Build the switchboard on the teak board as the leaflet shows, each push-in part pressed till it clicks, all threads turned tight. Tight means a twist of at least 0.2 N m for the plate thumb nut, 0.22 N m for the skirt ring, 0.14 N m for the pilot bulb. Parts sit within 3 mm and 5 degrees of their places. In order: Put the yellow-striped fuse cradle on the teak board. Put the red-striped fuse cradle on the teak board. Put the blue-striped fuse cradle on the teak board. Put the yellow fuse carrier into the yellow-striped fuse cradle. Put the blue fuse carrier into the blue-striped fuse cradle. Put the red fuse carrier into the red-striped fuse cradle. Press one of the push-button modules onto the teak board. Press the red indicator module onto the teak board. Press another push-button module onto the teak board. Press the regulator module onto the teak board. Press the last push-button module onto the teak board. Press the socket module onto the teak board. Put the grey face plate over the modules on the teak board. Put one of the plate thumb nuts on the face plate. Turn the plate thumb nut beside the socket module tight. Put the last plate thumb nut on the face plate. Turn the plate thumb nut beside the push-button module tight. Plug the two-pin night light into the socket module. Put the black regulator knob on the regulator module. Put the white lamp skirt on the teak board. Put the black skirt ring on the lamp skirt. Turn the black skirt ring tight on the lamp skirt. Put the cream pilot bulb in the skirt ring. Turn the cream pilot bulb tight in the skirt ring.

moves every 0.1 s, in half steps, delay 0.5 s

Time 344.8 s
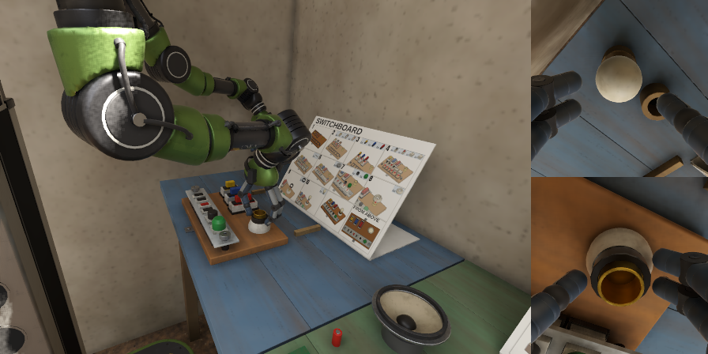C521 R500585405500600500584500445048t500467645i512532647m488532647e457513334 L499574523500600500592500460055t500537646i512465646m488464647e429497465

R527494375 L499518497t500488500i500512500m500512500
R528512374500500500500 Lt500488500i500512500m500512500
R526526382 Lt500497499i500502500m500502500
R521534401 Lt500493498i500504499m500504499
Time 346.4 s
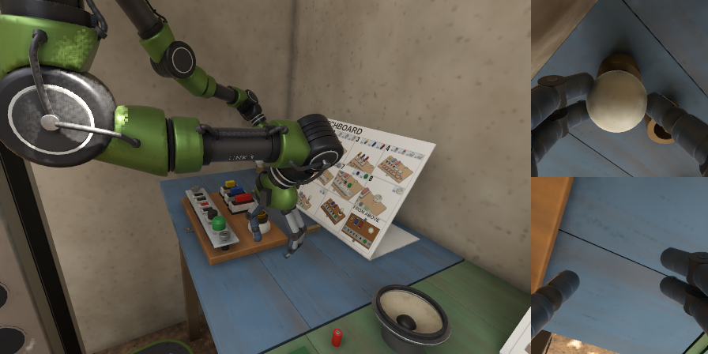C521 R508583371500600500584500445060t500461645i512538647m488538647e445512327 L499585523500600500592500460035t500526645i512474646m488473646e432494469

L499454462
L501458429
L501464398
L501468374
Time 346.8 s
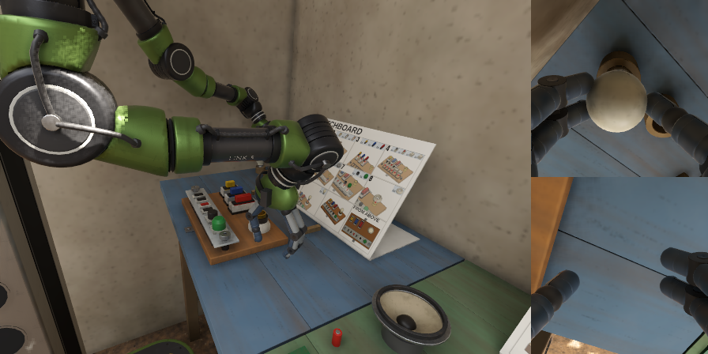C521 R508583371500600500584500445060t500461645i512538647m488538647e445512327 L499582523500600500592500460035t500526645i512474646m488473647e431496467

L501472360
L502476354
L502478354499500502500
L502482354
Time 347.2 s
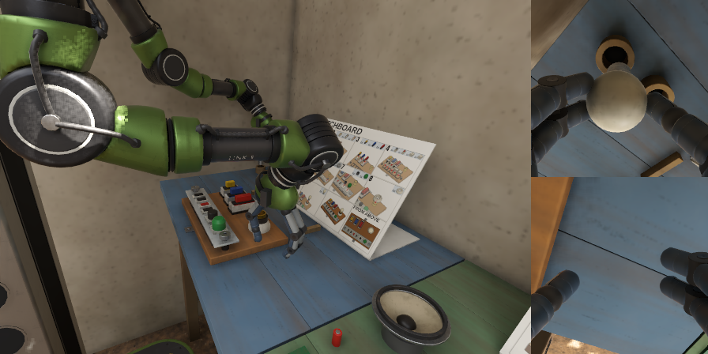C521 R508583371500600500584500445060t500461645i512538647m488538647e445512327 L499574518500600500592500460035t500526645i512474646m488473647e427500461

L502482354
L500482353500500500500
L500482353
L500482353
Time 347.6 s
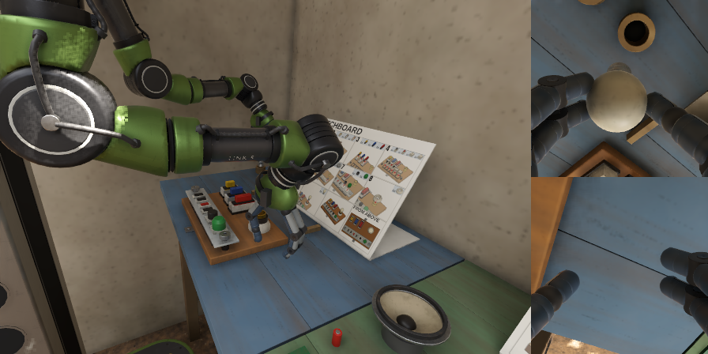C521 R508583371500600500584500445060t500461645i512538647m488538647e445512327 L499570497500600501592500460035t500526645i512474646m488473647e419507446

L500482353
L500484353
L502484354
L502484354499500502500
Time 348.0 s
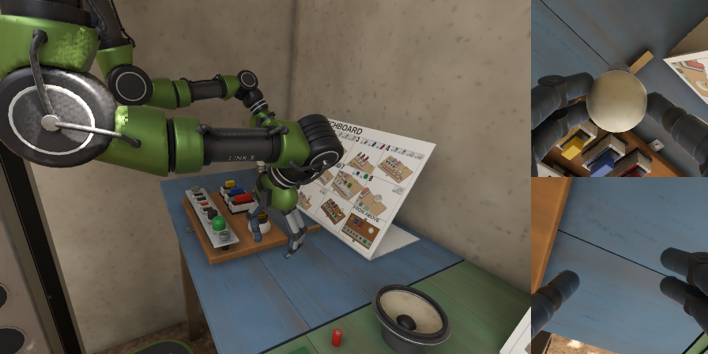C521 R508583371500600500584500445060t500461645i512538647m488538647e445512327 L500567474499600501592501460035t500526645i512474646m488473647e411511434

L502486354
L502488354
L501494356
L499500364
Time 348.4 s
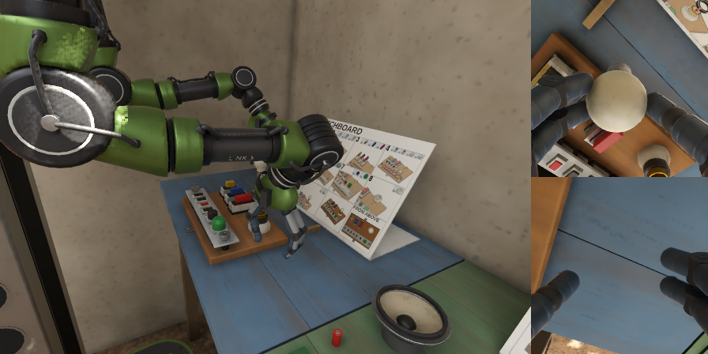C521 R508583371500600500584500445060t500461645i512538647m488538647e445512327 L500564451499600501592501460035t500526645i512474646m488473647e403512427

L499508379
L499522415
L499530448
L498526477
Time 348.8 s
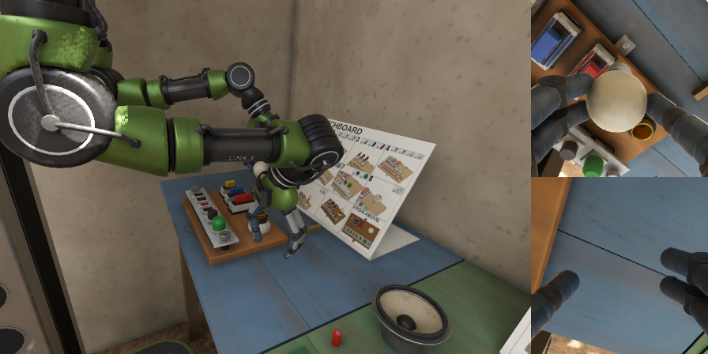C521 R508583371500600500584500445060t500461645i512538647m488538647e445512327 L501562427498600502592502460035t500526645i512474646m488473647e400513425

hold
hold
Lt500486496i500514496m500514496
hold
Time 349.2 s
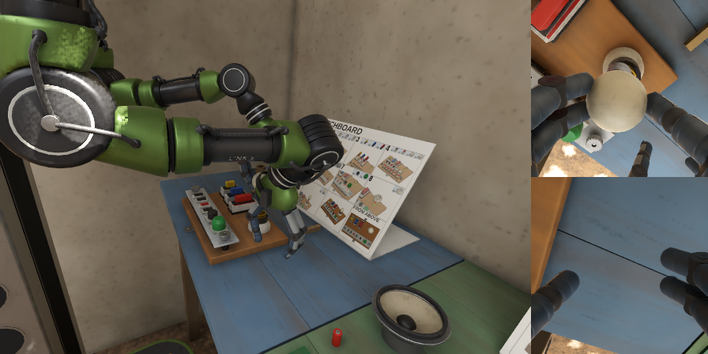C521 R508583371500600500584500445060t500461645i512538647m488538647e445512327 L501563407498600502592502460035t500526645i512474646m488473647e400513424

hold
L497500501
L498500504
L498502504499500502500
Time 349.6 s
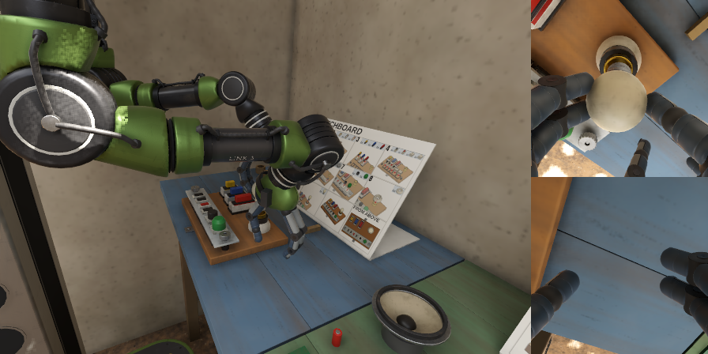C521 R509583371500600500584500445060t500461645i512538647m488538647e445512327 L501566404498600501592502460035t500526645i512474646m488473647e401513424

L498506504
L497508501
L498510499
L498512499
L498512499
L498512499
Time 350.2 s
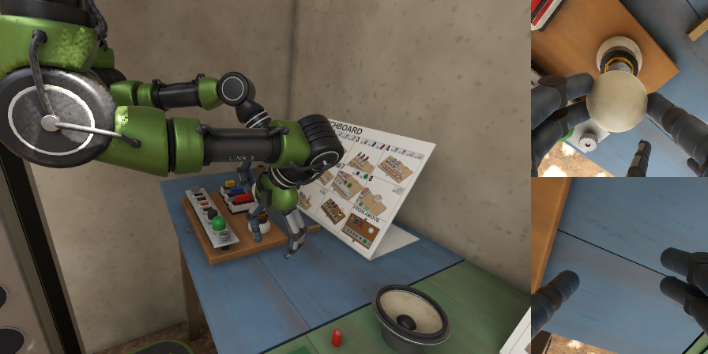C521 R508583371500600500584500445060t500461645i512538647m488538647e445512327 L501567405498600501592502460035t500526645i512474646m488473646e400513424

L498512499
L498512499
L497512501
L497512501
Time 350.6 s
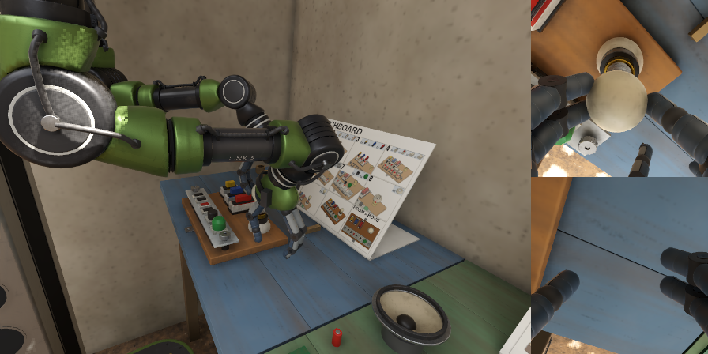C521 R508583371500600500584500445060t500461645i512538647m488538647e445512327 L501569405497600501592503460035t500526645i512474646m488473646e401513424

L497512501
L498510499
hold
hold
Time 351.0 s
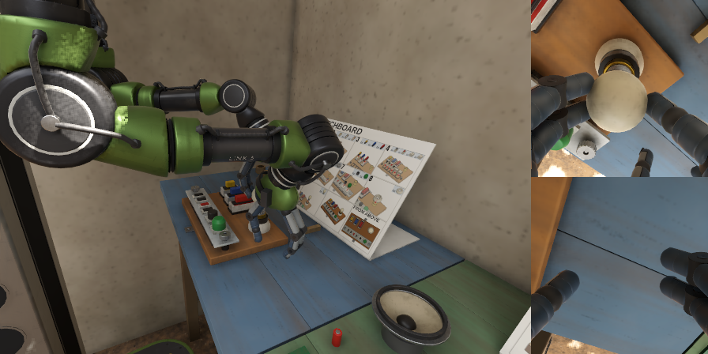C521 R508583371500600500584500445060t500461645i512538647m488538647e445512327 L501571405497600501592503460035t500526645i512474646m488473646e401513424

L497498501
hold
hold
hold
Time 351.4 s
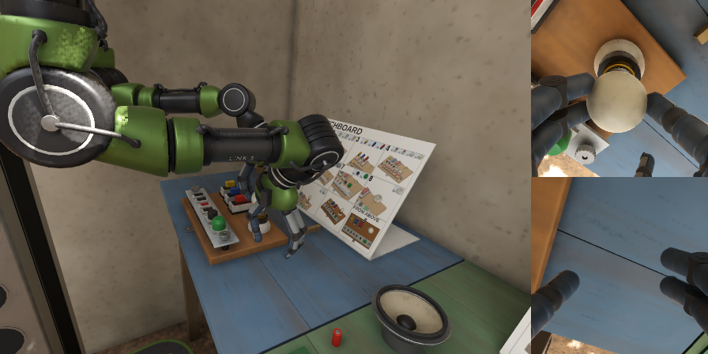C521 R508583371500600500584500445060t500461645i512538647m488538647e445512327 L501572405497600501592503460035t500526645i512474646m488473646e401513424

hold
hold
L498500499500538500500
L498500499500578500500
L498500499500610500500
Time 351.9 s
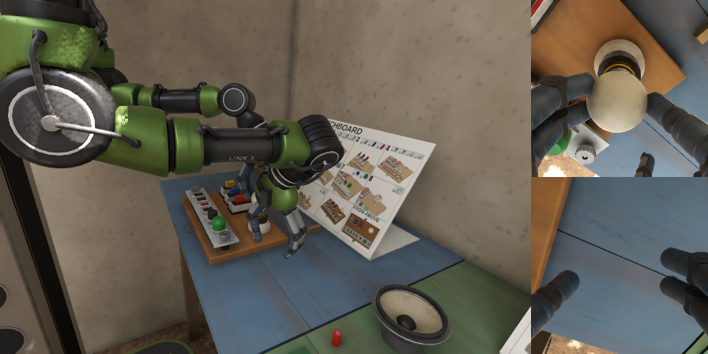C521 R509583371499600500584500445060t500461645i512538647m488538647e445512327 L501572405497600501592503460035t500526645i512474646m488473646e401513424

L498500499498622499500
L498500499498626499500
L498500499498628499500
L496500498500628500500
L496500498499620502500t500489497i500509497m500510497
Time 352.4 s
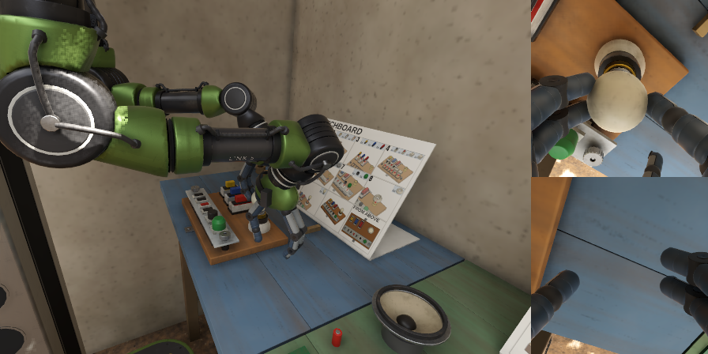C521 R508583370500600500584500445060t500461645i512538647m488538647e445512327 L501572405497600501585503447035t500526645i512475646m488474646e402513424

L498500499499588502500t500496499i500503499m500503499
Lt500501500i500499500m500499500
L498498499499520502500t500502500i500498500m500498500
Lt500503500i500497500m500497500
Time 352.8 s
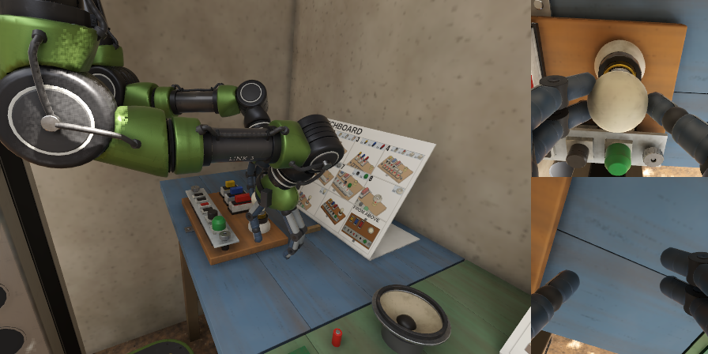C521 R508583370500600500584500445060t500461645i512538647m488538647e445512327 L501573404499600503533503406035t500526645i512475646m488474646e409512424

Lt500504500i500496500m500496500
hold
L498500499
L498500499500494500500i500498500
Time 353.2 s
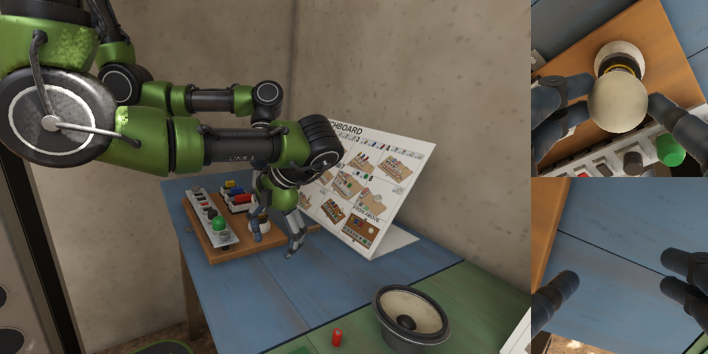C521 R509583371500600500584500445060t500461645i512538647m488538647e445512327 L501573404500600503480503402037t500528645i512474646m488473646e418510424

L497500501500464500500
L497500501498428499500
L496500503499400497500
L497498501499388497500t500501500
L497498501499384497500
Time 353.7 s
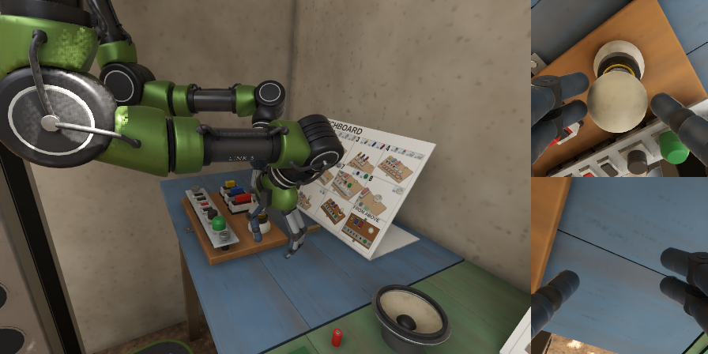C521 R508583371500600500584500445060t500461645i512538647m488538647e445512327 L501573404500600503477502403046t500532645i512470646m488469646e419510424

L497498501497384496500
L497500501497382496500
L498498499498388495500
L499498497498420495500
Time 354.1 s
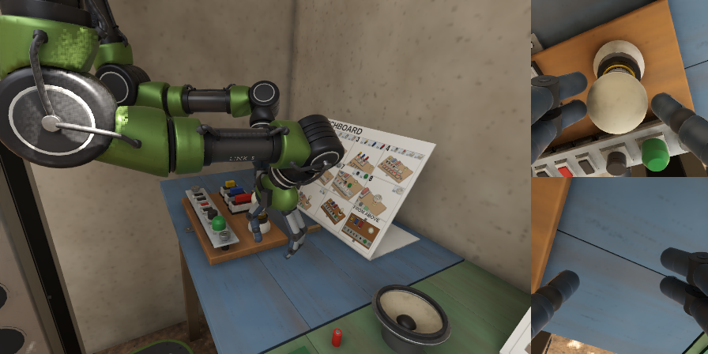C521 R509583371499600500584501445060t500461645i512538647m488538647e445512327 L501573404499600502507502400047t500532645i512469646m488468646e414511424

L499498497500454496500
hold
hold
L498498499500500500500
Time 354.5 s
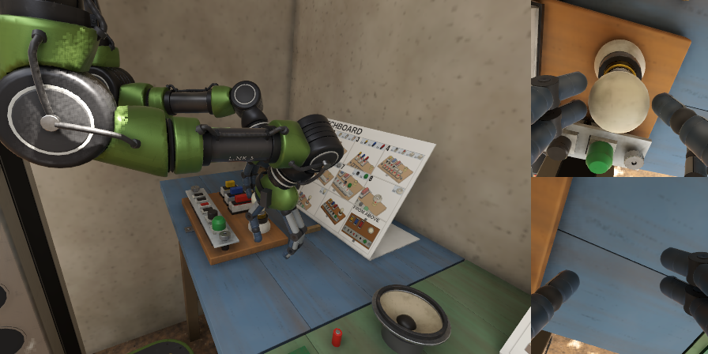C521 R508583371500600500584500445060t500461645i512538647m488538647e445512327 L500573405498600501566502425047t500533645i512468646m488468646e404512424

hold
hold
hold
L491500505
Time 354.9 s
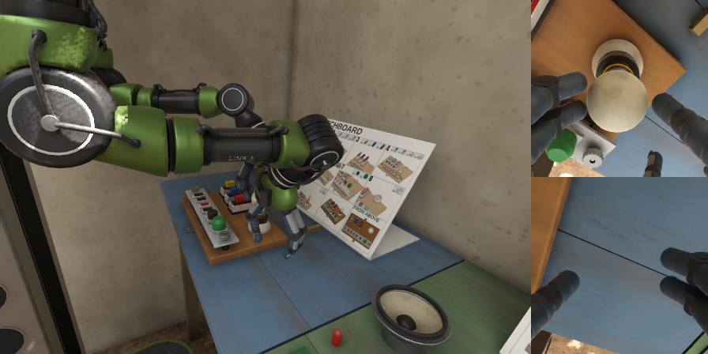C521 R508583371500600500584500445060t500461645i512538647m488538647e445512327 L501573404500600500588500452047t500533645i512468646m488468646e400513425

L484500506
L470500494
L458500482
L445502480
L436502494t500498500
L438502514t500495500
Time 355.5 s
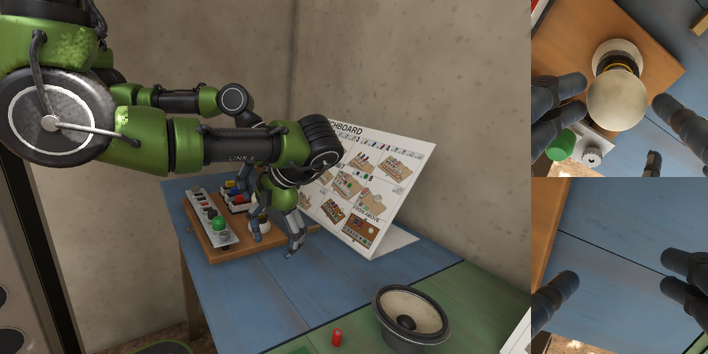C521 R508583371500600500584500445060t500461645i512538647m488538647e445512327 L501573404500600500588500452047t500533645i512468646m488468646e400513425

L445502535
L465504554t500492500
L487504567t500493500
L516504568
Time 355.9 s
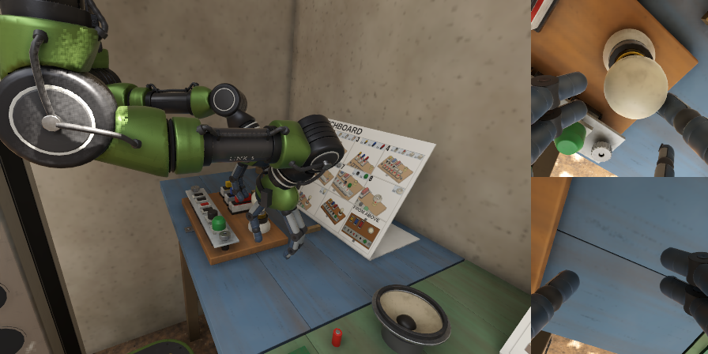C521 R509583371499600500584501445060t500461645i512538647m488538647e445512327 L496573403500600500588500452051t500537645i512468646m488468646e395513425

L537502556
L552504534t500503501
L562502510t500504501
L559502484t500505501
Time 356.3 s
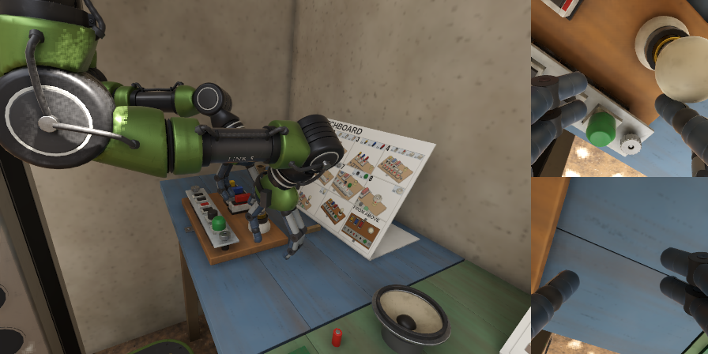C521 R508583370500600500584501445060t500461645i512538647m488538647e445512327 L486573405500600500587500451047t500533645i512468646m488468646e386512426

L549500464t500506501
L531500446t500509501
L509500435t500509501
L481502435t500505500
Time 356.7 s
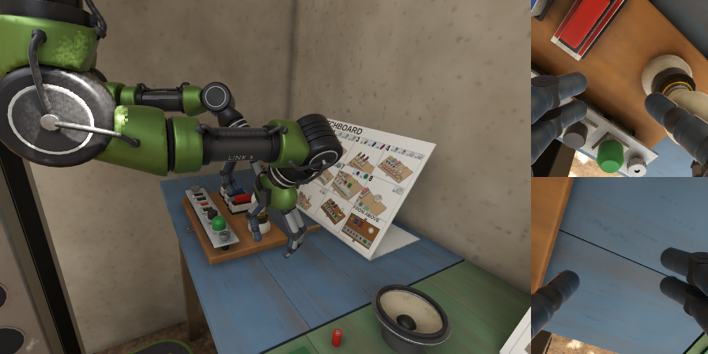C521 R508583371500600500584500445060t500461645i512538647m488538647e445512327 L490573415501600500588499452042t500528645i512468646m488468646e389512425

L462502446
L445502467t500499499
L440502491t500497499
L441500516t500495499
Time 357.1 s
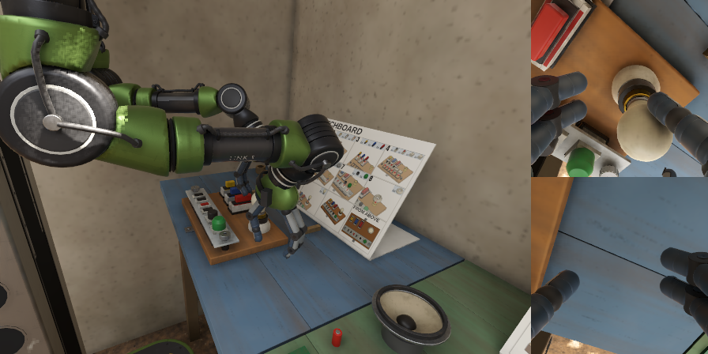C521 R509583371500600500584500445060t500461645i512538647m488538647e445512327 L499573412500600500588500453046t500532646i512468646m488468646e397513425

L449502535t500494500
L467502555t500492500
L487502567t500491499
L518500569
